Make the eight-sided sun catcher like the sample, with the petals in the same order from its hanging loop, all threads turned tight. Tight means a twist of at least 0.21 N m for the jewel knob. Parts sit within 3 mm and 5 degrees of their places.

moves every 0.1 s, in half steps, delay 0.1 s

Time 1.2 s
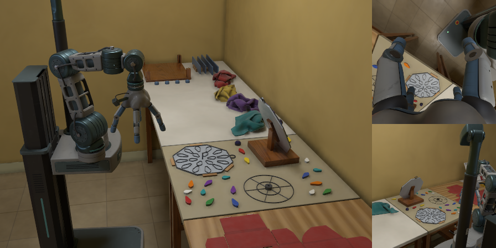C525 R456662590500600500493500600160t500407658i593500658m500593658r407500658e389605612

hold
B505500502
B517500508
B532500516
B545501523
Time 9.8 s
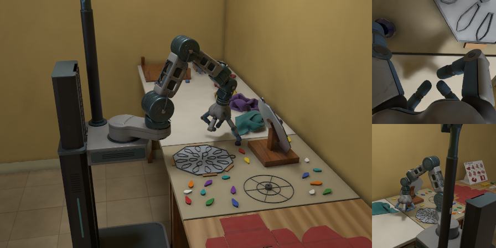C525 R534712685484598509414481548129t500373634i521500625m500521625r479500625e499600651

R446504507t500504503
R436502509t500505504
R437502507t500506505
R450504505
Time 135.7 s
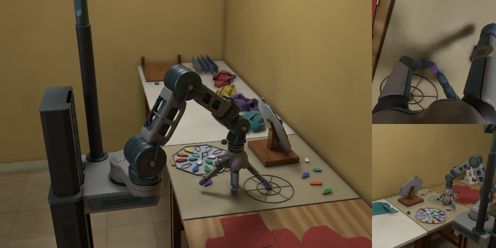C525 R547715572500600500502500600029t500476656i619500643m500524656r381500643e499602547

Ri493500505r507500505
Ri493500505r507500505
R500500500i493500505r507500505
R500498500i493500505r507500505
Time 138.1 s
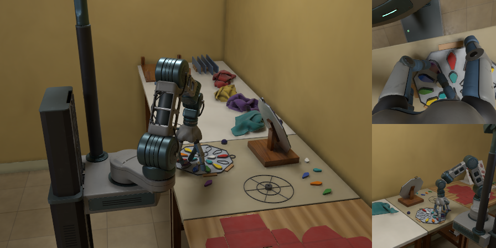C525 R501711616490599491569514571029t500476656i598500656m500524656r402500656e490601569

R503510499
R504510502
R504506505503500499500
R504504502506500494500
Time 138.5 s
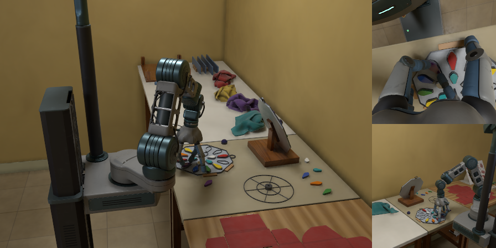C525 R502713617490599492569513571029t500476656i598500656m500524656r402500656e490601570

R500504500510500490500
R496504498512500486500
R497504496512500486500
hold
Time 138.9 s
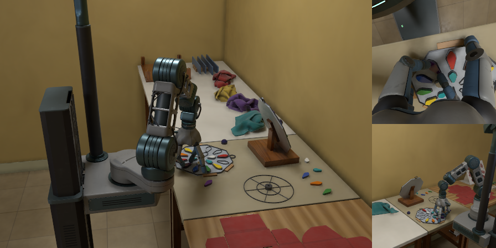C525 R502714616499600499569502572029t500476656i598500656m500523656r402500656e486600566

hold
hold
R500500500t500503499i502500499m500496498r498500499
R500498500t500498500i512500493m500502500r488500493
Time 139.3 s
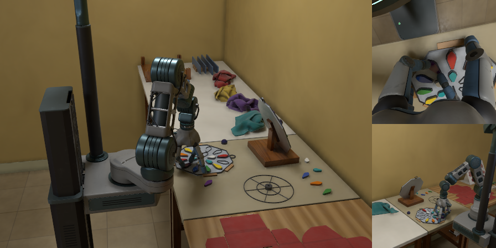C525 R502714616500600500570500572029t500476656i598500656m500523656r402500656e486599566

R500492500t500492501i518500489m500508501r482500489
R501484498t500490501i519500488m500511501r481500488
R505468491i517500488m500509501r483500488
R514456478500498500500
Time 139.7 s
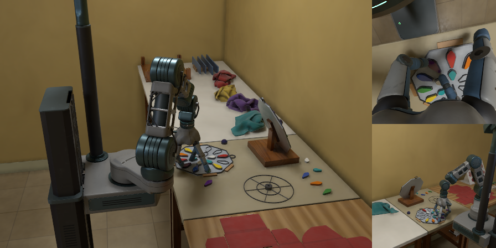C525 R502709615500600500569500572048t500466657i620500641m500533657r380500641e485598563

R532460449500492500500
R550474420500488500500
R560488405500486500500
R564498403498486499500
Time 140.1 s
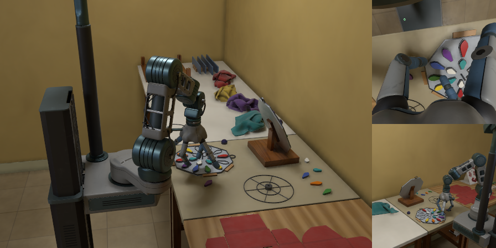C525 R513704599499600501563500578049t500466657i624500638m500534657r376500639e483595551

R562514406498486499500
R554528416498486499500
R536540442
R518544471498496499500
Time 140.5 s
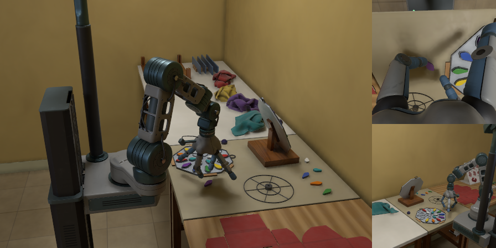C525 R522709585499600500557500582049t500466657i624500638m500534657r376500638e485595547

R506530489
hold
hold
R499500502
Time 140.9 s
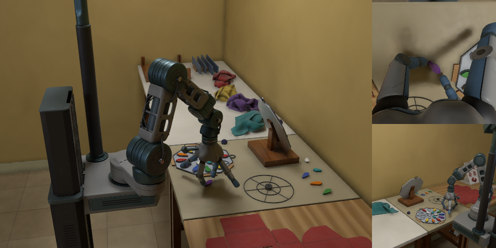C525 R523713583500600500556500583049t500466657i624500638m500534657r376500638e487596548

hold
hold
R500508500500498500500t500504500m500496500
R502514501
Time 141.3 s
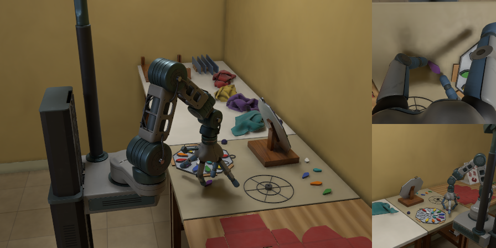C525 R523713583500600500556500583048t500467657i624500638m500534657r376500638e487596549

R502512501500498500500t500504500m500496500
Rt500504500m500496500
Rt500504500m500496500
Rt500504500m500496500
Rt500501500m500499500
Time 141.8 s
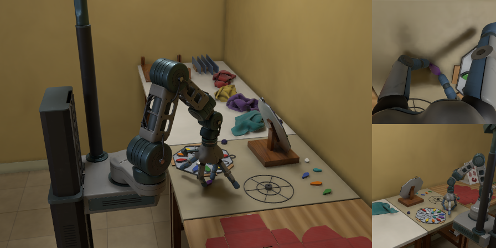C525 R523715584500600500555500584037t500472658i624500638m500529658r376500638e488597549

Rt500503499i499500501m500495498r501500501
Rt500504498i496500504m500492497r504500504
Rt500505498i494500505m500491497r506500505
Rt500505498i493500506r507500506
Rt500504499i493500505m500494498r507500505
R500500500i493500505r507500505
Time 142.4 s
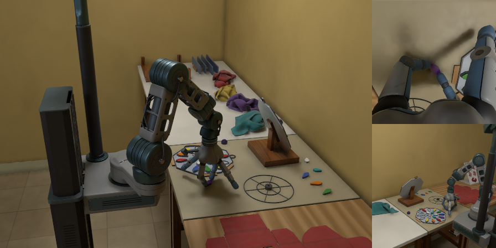C525 R523715584500600500555500584029t500476656i617500644m500524656r383500644e488597549

Ri493500505r507500505
R500498500i493500505r507500505
R501484503i493500505r507500505
R503464506i493500504r507500504
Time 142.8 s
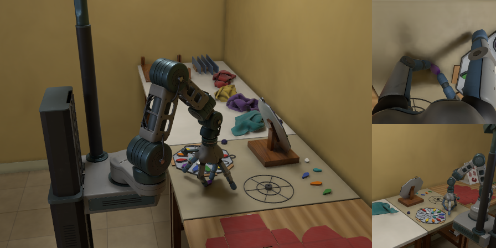C525 R523713584500600500555501584029t500476656i608500651m500523656r392500651e487596549

R507452529503502499500
R513452564504506497500
R520466595505508496500i497500501r503500502
R525484613505510496500i496500502r504500502
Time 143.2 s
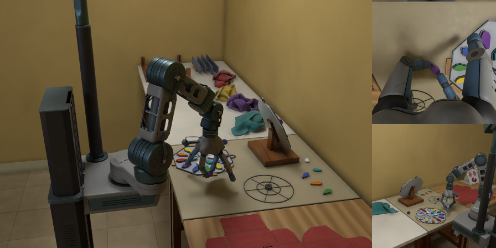C525 R526704595502600502558497582029t500476656i603500653m500523656r397500653e487595550

R525496618506512494500
R526500621506512494500i496500502r501500500e534524573
R524500620506510494500r501500500
R525500618507510495500r502500501
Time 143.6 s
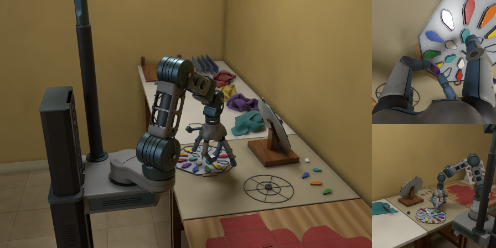C525 R530704617505600504564494577029t500476656i599500655m500523656r400500655e495600566

R525504618507510495500
R524510615507510495500
R519522596506508494500
R513536561505506496500
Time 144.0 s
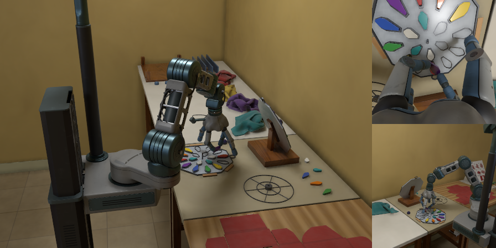C525 R536706644509599508569488571029t500476656i598500656m500523656r402500656e501606582

R507534529
R504518509
hold
hold
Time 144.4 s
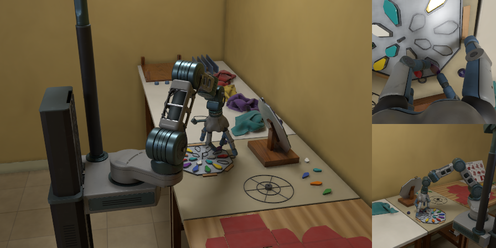C525 R537711648510599509570487570029t500476656i598500656m500523656r402500656e503608587

R499500497
hold
hold
R500504500
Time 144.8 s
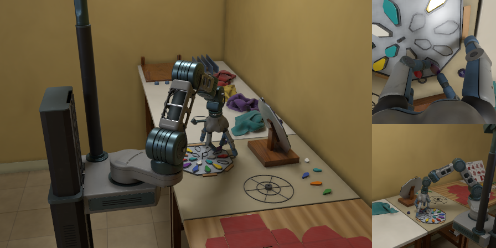C525 R537711647510599509570486570029t500476656i598500656m500523656r402500656e503608586

R499510497
R497510496
R497508496499500502500
R496506498494500506500
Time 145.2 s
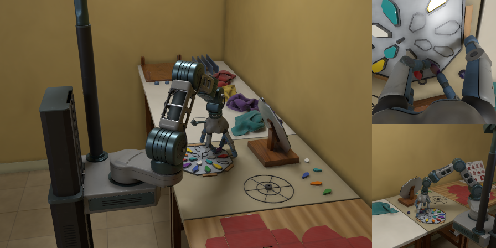C525 R536712647510599509570486570029t500476656i598500656m500523656r402500656e503609587

R500504500492500511500
R503504504488500514500
R504504502488500514500
R504504502
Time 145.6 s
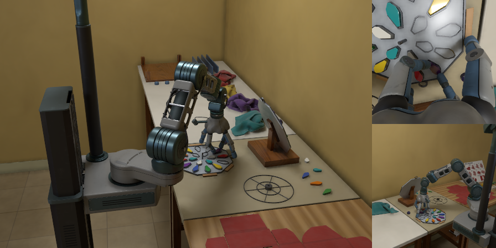C525 R536713647502600502570497571029t500476656i598500656m500524656r402500656e507611591

hold
R501500498500500500500
hold
hold
Rt500503499i502500499m500495498r498500499
